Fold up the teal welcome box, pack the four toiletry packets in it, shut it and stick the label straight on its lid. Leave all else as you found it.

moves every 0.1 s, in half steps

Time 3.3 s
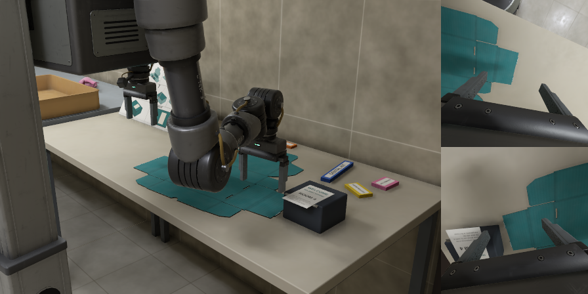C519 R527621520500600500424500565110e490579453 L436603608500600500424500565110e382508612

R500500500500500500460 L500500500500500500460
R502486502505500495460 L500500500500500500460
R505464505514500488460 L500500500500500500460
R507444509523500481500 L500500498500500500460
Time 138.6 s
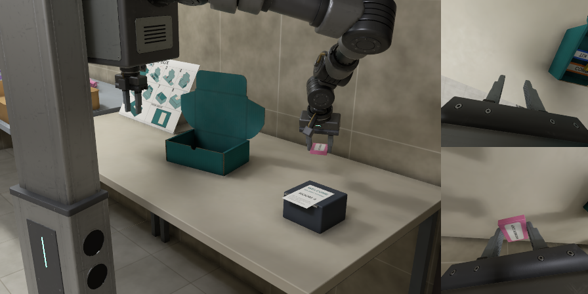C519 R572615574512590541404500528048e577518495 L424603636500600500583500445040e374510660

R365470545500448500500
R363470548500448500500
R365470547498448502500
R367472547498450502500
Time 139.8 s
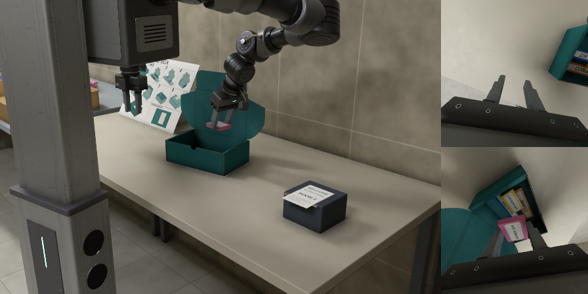C519 R497607606472591532425500434048e560521546 L424603636500600500583500445040e374510660

R389540574500458502500e407526600
R399542571500462502500
R434530548500476500500
hold
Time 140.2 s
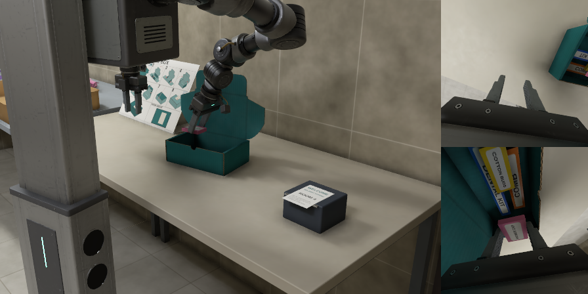C519 R478614619465591524444499417048e543525563 L424604637500600500583500445040e374510660

hold
hold
R502500498
hold
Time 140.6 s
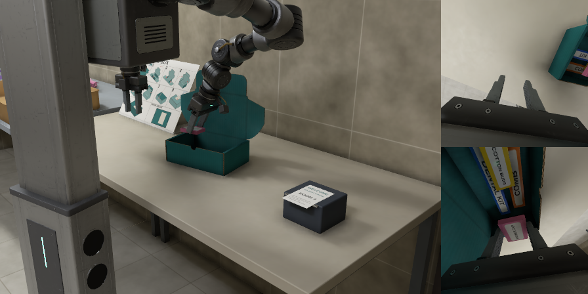C519 R478614619465591524444500417048e543525563 L424603636500600500583500445040e374510660

hold
R498502502
hold
hold
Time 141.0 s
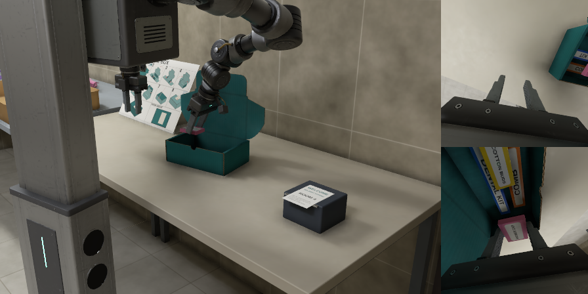C519 R478615619465591524444500417048e542526564 L424604637500600500583500445040e374510660

hold
hold
hold
R500538502
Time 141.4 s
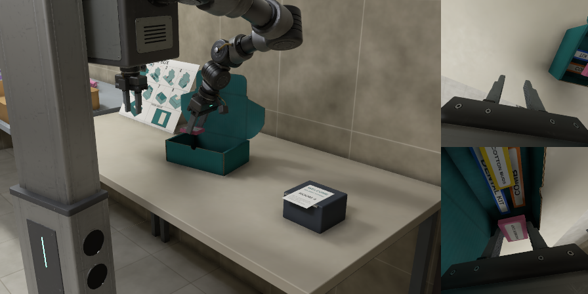C519 R478615619465591524444500417048e542526564 L424604636500600500583500445040e374510660

R502574502
R502598500
R502590502
R500568500
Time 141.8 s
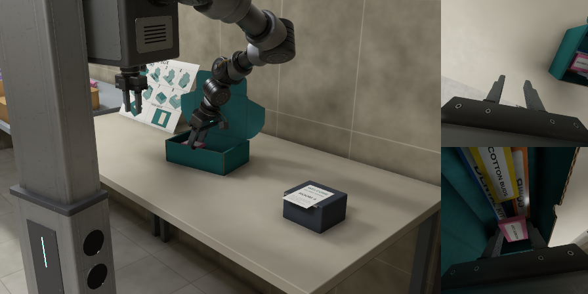C519 R478630620465591523444499417048e537536562 L424603636500600500583500445040e374510660

R500540500e482520499
R500516500e492504501
hold
hold
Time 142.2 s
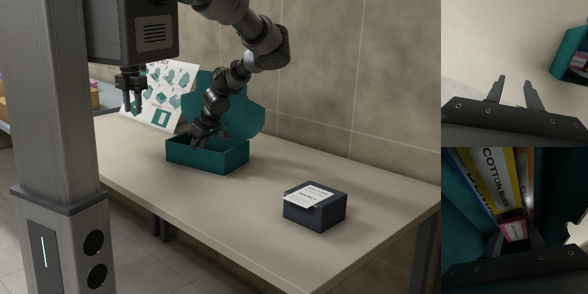C519 R478636620465591524444500417048e535538562 L424604636500600500583500445040e374510660

hold
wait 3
R502498498
hold
hold
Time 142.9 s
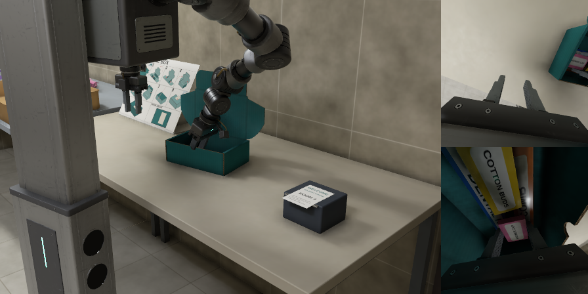C519 R478635619465591524444500417048e535538562 L424603636500600500583500445040e374510660

hold
R500500500500500500511 L516500516486480498500
R500496500 L535500533471460494500
R500472500 L547498546462448491500
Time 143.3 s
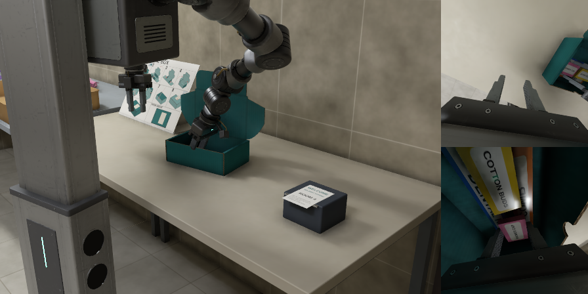C519 R478635619465591524444500417056e535538562 L428604640503599489591493460040e373510660

R500444500 L547498546460448491500
R500418498 L545498544460446491500
R501404496e535440507 L547498544460446491500
R505394495498498498500e532428512 L546498542462446491500
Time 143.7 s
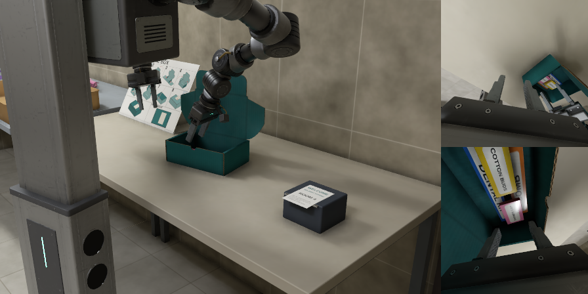C519 R479619619465591524444500417059e541530562 L437603649517593466598482497040e371513660

R509386495495498495500e527418516 L549500544462446491500
R514382496493500491500e517412522 L549500544463448493500
R518378497492500487500e512400525 L551500545463448493500
R522376501490500485500 L553496543462448491500
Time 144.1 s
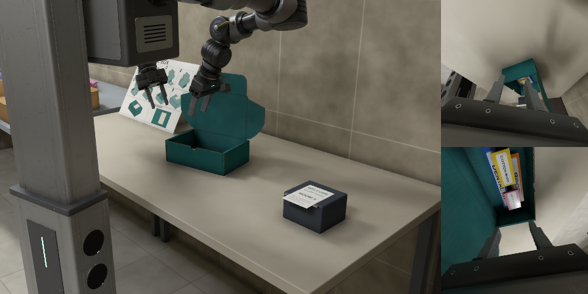C519 R482596618471594521444501417059e545514566 L447603658535581453591482536040e375518659

R525374505488500486500 L553496543460446491500
R524376513486500484500 L558494542460446491500
R527382520485500480500 L561494544463446493500
R531394534482500476500e439380541 L565494543463446493500
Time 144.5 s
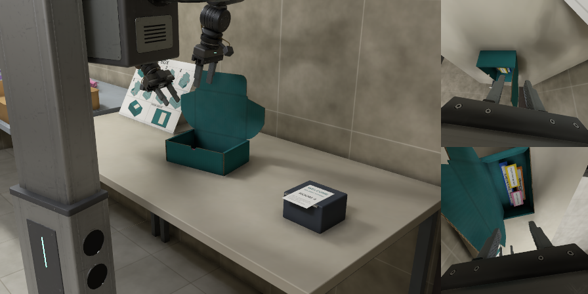C519 R487573621482598513444500417059e543493571 L458602666557566450571491570040e382525656

R535408548480500473500e412376547 L560492542465450493500
R536434570480500473500e384398553 L540494527477466493500
R534456580484500476500e376430550 L518498514
R521476562492500485500 L503500504
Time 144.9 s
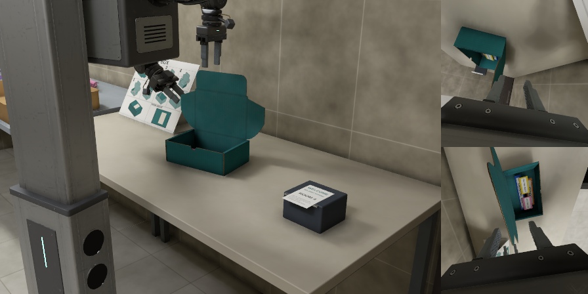C519 R493561634498600501444500417059e523474580 L465601671568557454556500583040e386530654

L500498502500500500500
hold
R506502497
R504502497500500500500
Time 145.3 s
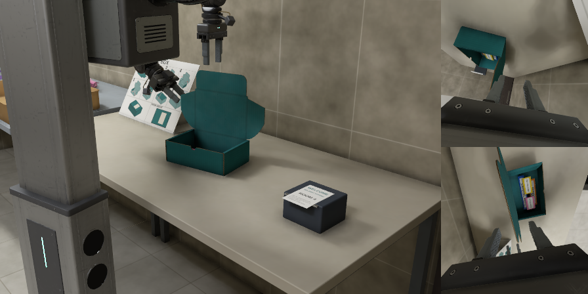C519 R494561636500600500444500417059e518472582 L465601671568557454556500583040e387529654

hold
hold
hold
R500510502500500500469 L515500490500500500530
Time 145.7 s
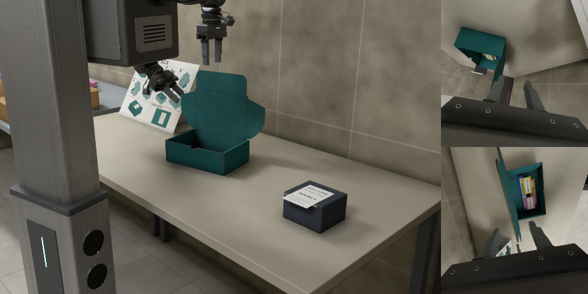C519 R494561636500600500444500417059e518473582 L465601671568557454556500583040e387529654

R500524502 L528500482
R499542504 L537500475498500502500
R499554504 L535502477
R498568502 L535502477
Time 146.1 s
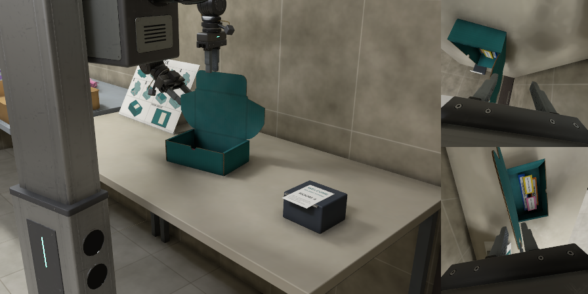C519 R494569637500600500444500417028e517478583 L471601666567558453556501583070e389531653

R500578502 L533502479498502500500
R500586500 L522500487
R500582498
R500556498
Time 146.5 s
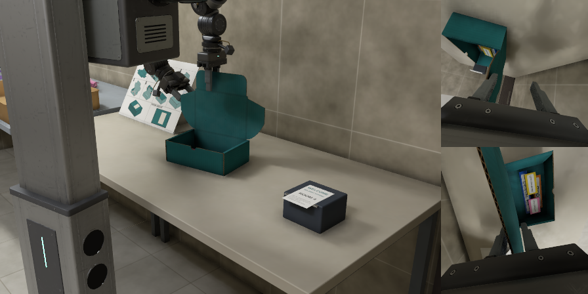C519 R494585636500600500444499417028e516489585 L475601664567557452557502582070e392531653

hold
R498502500
hold
hold
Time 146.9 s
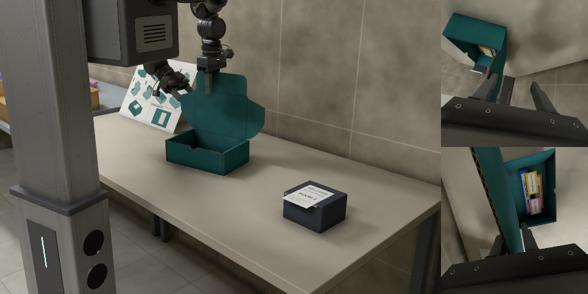C519 R493587637500600500444500417028e515491585 L475601664567557452557502582070e392531653

R502500500500500500472
hold
hold
hold
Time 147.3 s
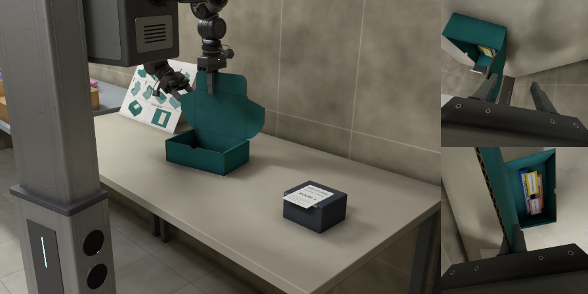C519 R494587637500600500444500417003e515491585 L475601664567557452557502582070e392531653

hold
hold
L496500488
L485498468
L481498450
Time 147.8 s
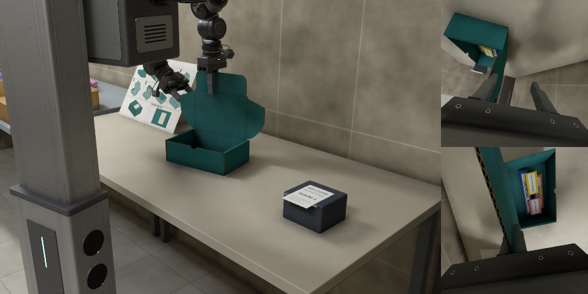C519 R494587637500600500444500417002e515491585 L474602662567557453557502582070e388533652

L488496443
L502498441
L520498443
L535498449
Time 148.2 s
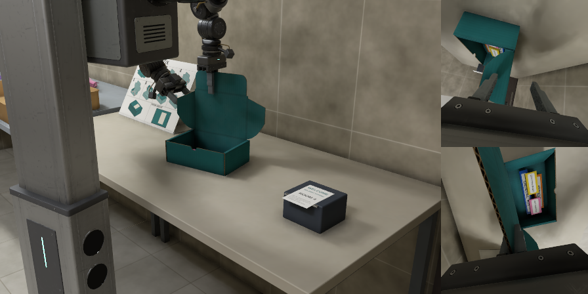C519 R494587636500600499445499417002e515491585 L473601652567558453557502582070e379538651

L546498455
L551498460
L551500462
L542500470
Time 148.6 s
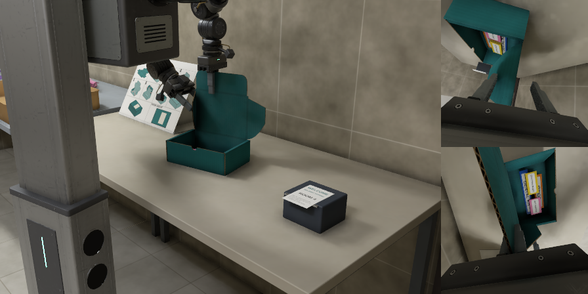C519 R494587637500600500444500417002e515491585 L482601644566557452557502582070e383541649

L524500484
hold
hold
hold
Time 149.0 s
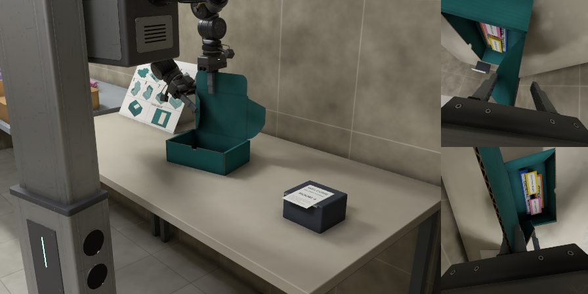C519 R494587637500600500444500417002e515491585 L485601642567557452557502582070e385542648

R498500500500502500523 L500500500500498500460
L500500500500498500460
L500500500500500500460
L500500500500500500460
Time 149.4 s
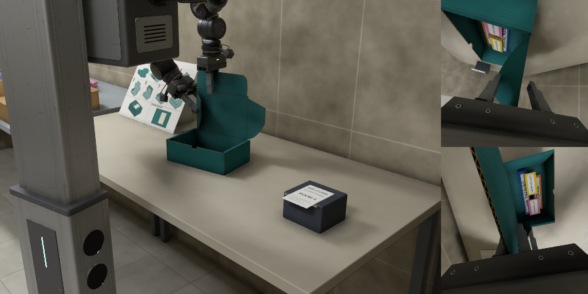C519 R494587637500600500443500418019e515491585 L485601642567557453557502582049e385542648

L502500500500500500460
L502500500500500500465
L500500500
hold
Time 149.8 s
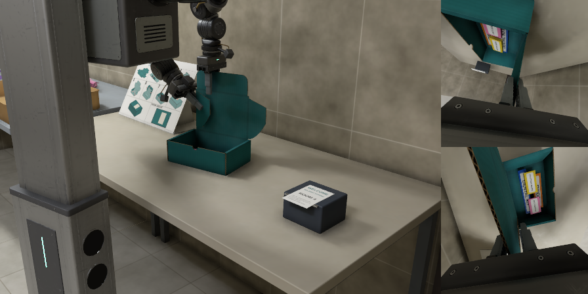C519 R494587637500600500443500418025e515491585 L485601642567557452557502582007e385542648

hold
hold
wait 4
R518498487502500502500
R552494464503500504500
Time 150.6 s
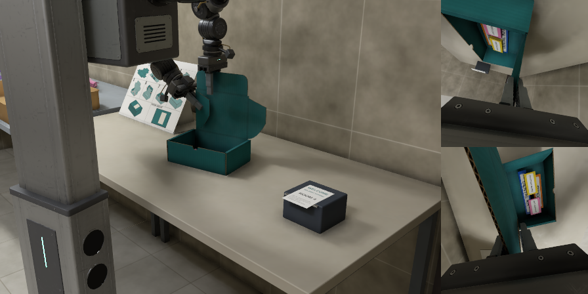C519 R495586635500600500443500418025e517491585 L485601642567557452557502582007e385542648

R581490444503500506500e608474452
R594490434503500506500
R596492434505500505500
R592492436505500505500
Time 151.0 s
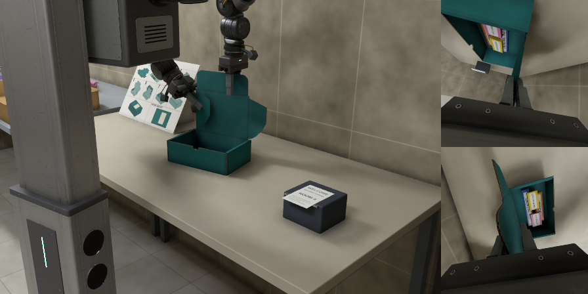C519 R513585624496600503443501418025e537487574 L485601642567557452557502582007e385542648

R590492437505500509500
R590494437508500515500
R591498455511500521500e592502406
R589502489516502526500
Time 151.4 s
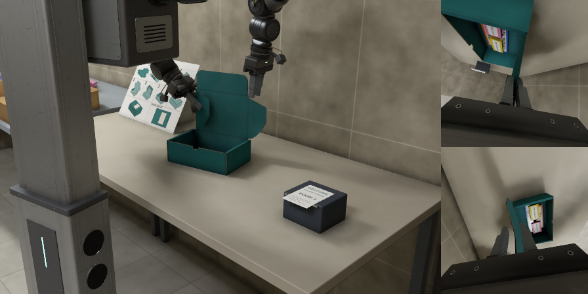C519 R530584614486599509443500418025e557487557 L485601642567557452557502582007e385542648

R576518526514504526500
R555544549511506521500
R524560539506504513500
R492562501 L498502502
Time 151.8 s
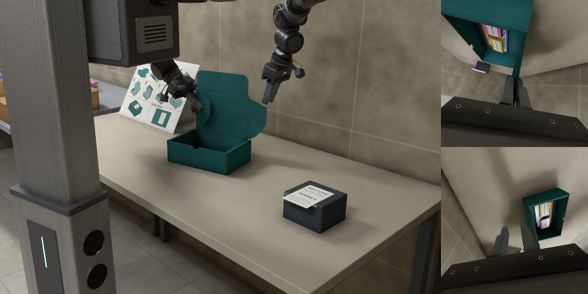C519 R539592620474595516441497419025e560495553 L485601642567557452557502582007e385542648

R471544464503504504500
R464522447503506504500
R462506449503510508500e530508455
R456502458501512510500
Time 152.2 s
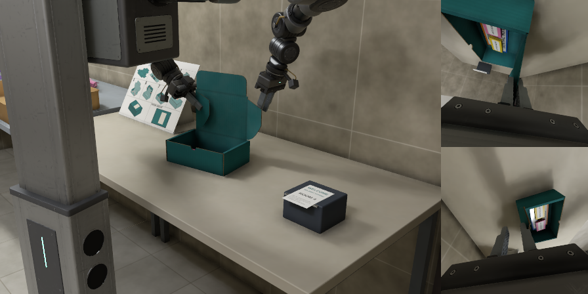C519 R533596611472594519437497422025e565500547 L485601641566557451559502581007e386541648

R447502469500514512500
R439502480500514512500 L503502504
R436506487503514510500 L500502498507492495500
R436510487507514507500 L495502491516492488500
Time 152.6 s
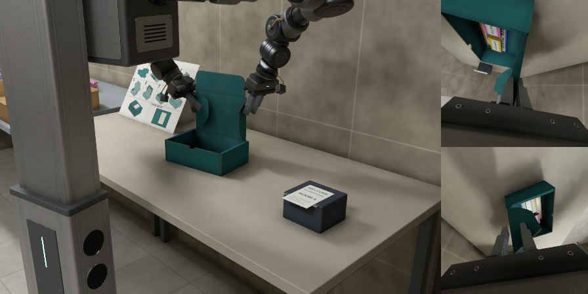C519 R522597608468592524430494429025e567503542 L484601641567557452559499581007e386541648

R445516482510512503500 L490502483526492482500
R458518478512510498500 L487504480531494477500e423530483
R474522475513508494500 L484506474535496475500e425528480
R482526474513506492500 L484510474537498475500
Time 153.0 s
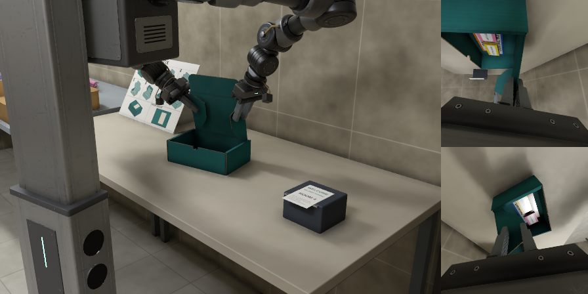C519 R515601603471590533426501433025e569508538 L482602637576556467554474580007e372546645

R484528474513506490500e505522481 L484512474535500475500
R484530476513508490500 L484514474535502475500
R485530478513508492500 L484516474535502475500
R487534480513508492500 L484520474535500475500
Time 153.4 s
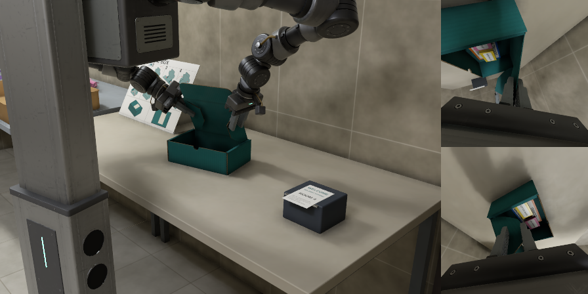C519 R512607599479588542423511437025e569514534 L479604633584549479548447570007e361552640

R490534483513508492500 L484522476535500475500
R492536485513508492500 L485524478535500475500
R492538487513506492500 L487524480535500475500
R492540489513506492500 L487526480535500475500
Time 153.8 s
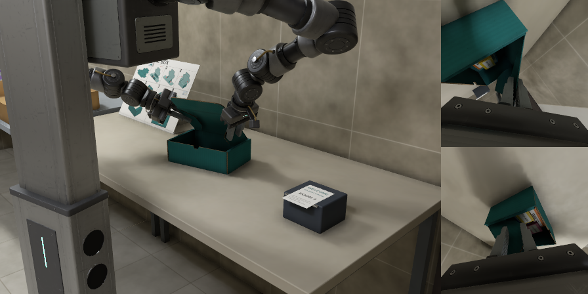C519 R511614596486586550421520442025e569523530 L476608629592538489537425555007e354558632

R495532491511506492500 L492522483528500482500
L494514489515500490500
hold
hold
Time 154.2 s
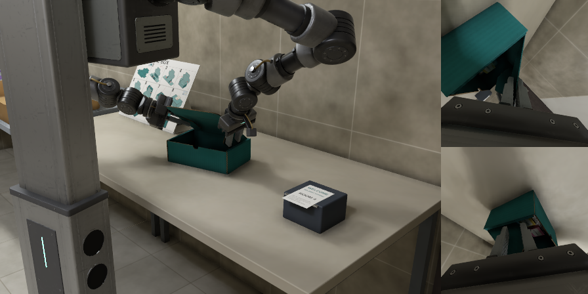C519 R510617595489584553420525445025e568528527 L475610627594533493532418547007e352561627

hold
R514462488498498500525e519464491
R527424478498496502500e533430479
R529394478494488503500
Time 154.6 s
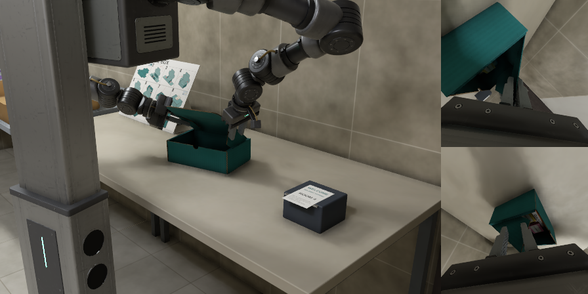C519 R513608592488584552421524443035e571522525 L475610627594533493532418548007e352562627

R516388486491480505500
R494390503489472506500
R470400518490466503500 L500502500
R440426535498466500500e483436565
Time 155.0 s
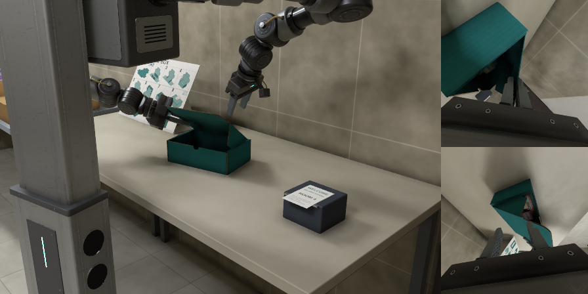C519 R511588593476586544433518428050e574504527 L475610627594533493533418547007e352562627

R418452546506468497500
R402478552512472496500
R399494557515478494500
R401510556517484492500
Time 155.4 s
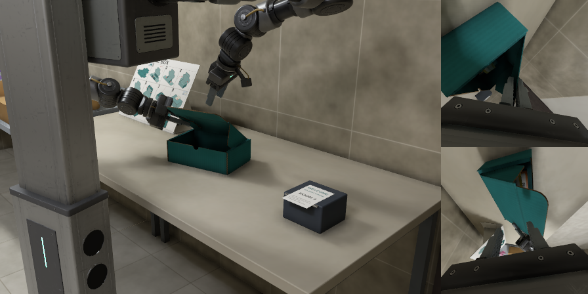C519 R493584603471584546447526420050e567502543 L475610627594533493533418547007e352562627

R405522554521488489500e435540586
R424534537521494489500
R446544516521498489500
R469550494519500489500
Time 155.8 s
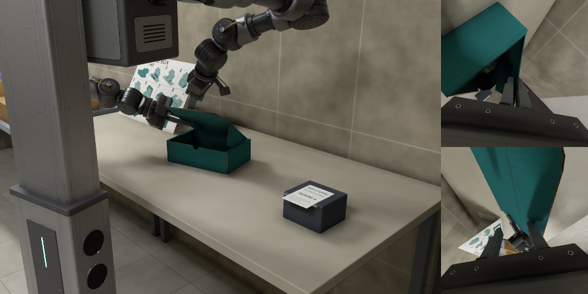C519 R479591609475579556453540422050e556511555 L475610627594533493533418547007e352562627

R481550480517500492500
R489552479509500495500
R496556484500500500500
R507554505489500506500e495520495
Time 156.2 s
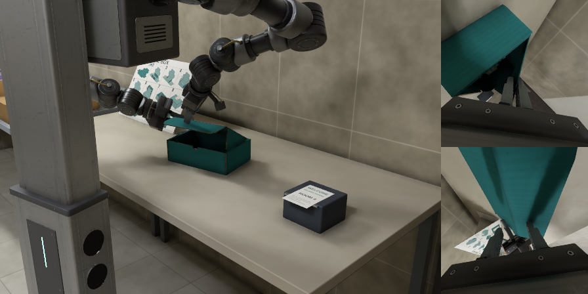C519 R477600607477577560454545424049e555524552 L475611627594534493534417545008e352562627

R517548522481500511500
R525542535479500511500 L502492502497498496500
R525540533481502509500 L501496494499502494500
R517540520498502500500 L498504488510502488500
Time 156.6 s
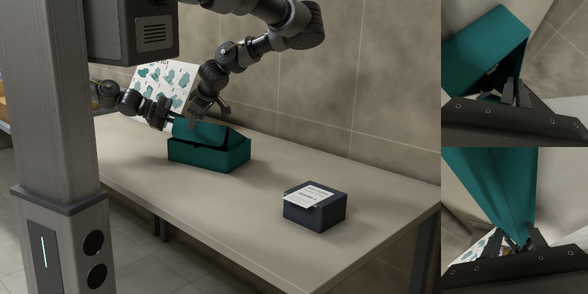C519 R480607612471582550451532419051e554523553 L475612628594533495532416544007e352562627

R505540503515500490500 L495512482520504483500
R497544492528500484500 L493520481529504478500
R499540490532502481500e489566467 L493524481529504480500
R503528493522502485500e493546477 L496518484520502487500
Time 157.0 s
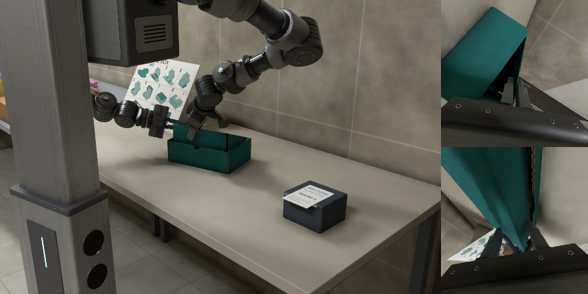C519 R479614611478576562455548425051e552533549 L474615626598521499521406528007e352566621

hold
R505502503504502497500
hold
hold
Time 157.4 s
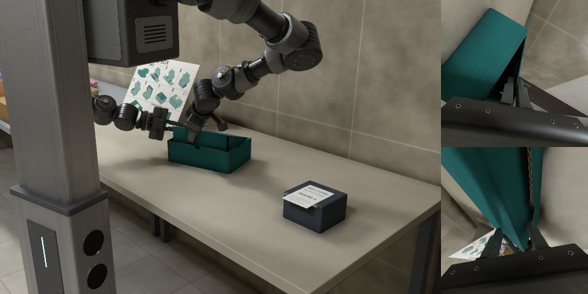C519 R479615610480575563456551426051e552536548 L474616625598520500520405526006e352568620

R503496504485498510500 L497500494500502498516
R501490504469496521500 L493502497
R503486506455498527500e503438538 L475502510
R502486502451498527500 L453502525498504500500
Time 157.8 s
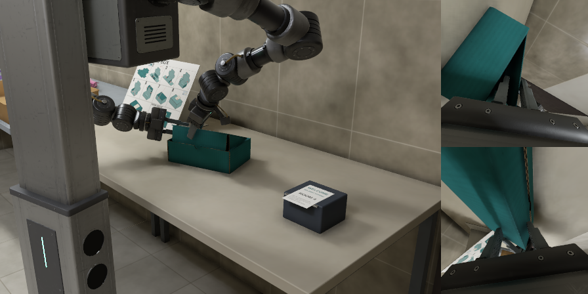C519 R479613611469582547452529417051e553530551 L471616626598520500519405526023e351567620

R501490496449498527497 L437500539
R499490494451500527500 L433500540
R499502490463500521500 L433498538
R496516488474500514500 L431492540
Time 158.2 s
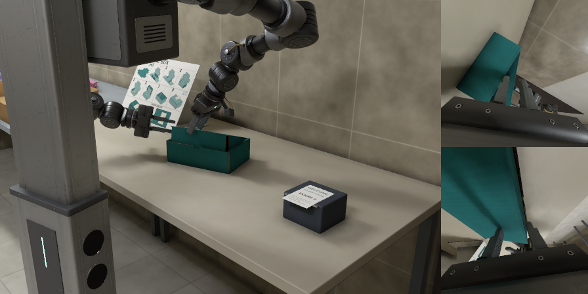C519 R479612610455586523450497413048e551523557 L458616634598520499519405526022e342562622

R496534486 L425484543
R494542489 L427478541
R497538490 L449482527
R497524496500500500503 L479490511
